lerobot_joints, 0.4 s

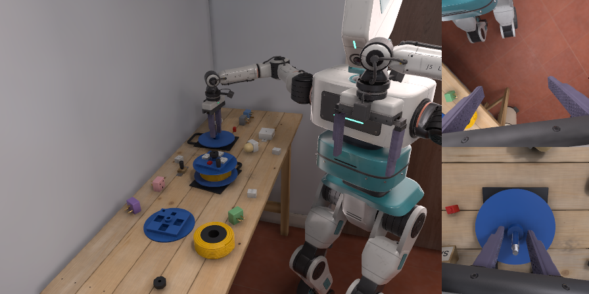R joints 93 127 -96 95 -92 86 -141, 129 -675 54, 0 0 -100, 94 34 0, 45. L joints 141 40 -103 110 133 -97 68, 337 158 325, 0 0 -100, 0 100 0, 128. Torso joints 317. Base. Camera 1082 537 794, -55 -69 -47, -75 65 -7
{"right_j1.pos": 92.9, "right_j2.pos": 126.6, "right_j3.pos": -95.9, "right_j4.pos": 95.3, "right_j5.pos": -92.1, "right_j6.pos": 86.2, "right_j7.pos": -141.3, "right_grip.pos": 35, "left_j1.pos": 140.8, "left_j2.pos": 40.2, "left_j3.pos": -103.0, "left_j4.pos": 109.6, "left_j5.pos": 132.7, "left_j6.pos": -97.2, "left_j7.pos": 67.7, "left_grip.pos": 100, "t1.pos": 317.4, "forward.pos": 0.0, "left.pos": 0.0, "turn_left.pos": 0.0}

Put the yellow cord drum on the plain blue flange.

{"right_j1.pos": 90.7, "right_j2.pos": 125.6, "right_j3.pos": -81.5, "right_j4.pos": 95.3, "right_j5.pos": -89.5, "right_j6.pos": 98.9, "right_j7.pos": -140.4, "right_grip.pos": 35, "left_j1.pos": 140.5, "left_j2.pos": 40.3, "left_j3.pos": -103.2, "left_j4.pos": 110.1, "left_j5.pos": 132.4, "left_j6.pos": -96.8, "left_j7.pos": 67.8, "left_grip.pos": 100, "t1.pos": 320.5, "forward.pos": 0.2, "left.pos": 0.1, "turn_left.pos": 0.0}
